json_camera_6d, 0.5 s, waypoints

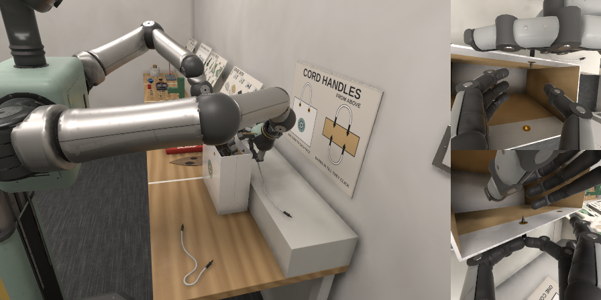R 93 -2 1014, -30 37 88, -22 -92 32, 0, tips 0 -10 131, 23 77 145, 0 5 132, -23 77 145. L 22 7 997, 43 87 25, 29 13 -95, 57, tips 0 39 146, 23 -36 147, 0 -36 147, -23 -36 147. Base. Camera 659, 4 -89 -45
{"right": {"position": [0.093, -0.002, 1.014], "rotation": [-0.928, 0.097, -0.360, -0.220, -0.922, 0.317], "gripper": 0.000, "thumb": [0.000, -0.010, 0.131], "index": [0.023, 0.077, 0.145], "middle": [0.000, 0.005, 0.132], "ring": [-0.023, 0.077, 0.145]}, "left": {"position": [0.022, 0.007, 0.997], "rotation": [0.855, -0.479, 0.196, 0.290, 0.129, -0.948], "gripper": 0.057, "thumb": [0.000, 0.039, 0.146], "index": [0.023, -0.036, 0.147], "middle": [0.000, -0.036, 0.147], "ring": [-0.023, -0.036, 0.147]}, "base": [0.000, 0.000, 0.000]}

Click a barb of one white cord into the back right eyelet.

{"right": {"position": [0.093, -0.002, 1.014], "rotation": [-0.928, 0.101, -0.359, -0.223, -0.923, 0.315], "gripper": 0.022, "thumb": [0.000, -0.022, 0.129], "index": [0.023, 0.103, 0.129], "middle": [0.000, 0.019, 0.131], "ring": [-0.023, 0.102, 0.129]}, "left": {"position": [0.022, 0.007, 0.997], "rotation": [0.857, -0.477, 0.196, 0.289, 0.129, -0.949], "gripper": 0.057, "thumb": [0.000, 0.039, 0.146], "index": [0.023, -0.035, 0.147], "middle": [0.000, -0.036, 0.147], "ring": [-0.023, -0.036, 0.147]}, "base": [0.000, 0.000, 0.000]}
